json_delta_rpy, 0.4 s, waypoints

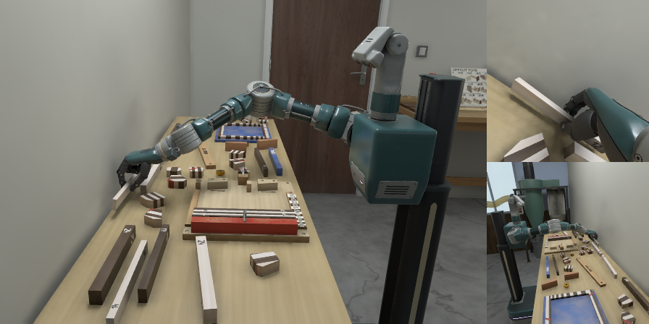R 772 -25 863, 36 0 -93, 93 0 36, 8, tips 15 37 124, 23 60 125, 6 59 125, -10 40 61, -21 39 55. Base. Camera 470 1092 1316, -3 -95 -32, -100 2 3

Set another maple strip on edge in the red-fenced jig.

{"arm": {"position": {"x": -32.7, "y": 11.8, "z": 70.5}, "rotation": {"roll": -0.4, "pitch": 5.7, "yaw": 8.6}, "grip": 0.00, "thumb": {"thumb_x": 0.9, "thumb_y": 14.4, "thumb_z": -4.5}, "index": {"index_x": -0.8, "index_y": -5.7, "index_z": -1.7}, "middle": {"middle_x": 0.2, "middle_y": -6.6, "middle_z": -2.8}, "ring": {"ring_x": 0.0, "ring_y": 1.0, "ring_z": -3.7}, "little": {"little_x": -0.1, "little_y": 0.0, "little_z": -2.3}}, "base": {"forward": 0.0, "left": 0.1, "turn_left": 0.0}}
